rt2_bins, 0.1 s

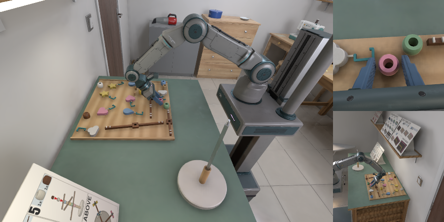R 528 -49 29, -66 -3 -75, -4 100 0, 42. Base. Camera 587 721 597, -10 -76 -64, -99 6 8

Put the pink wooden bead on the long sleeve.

0 128 128 128 128 128 128 249 128 128 128
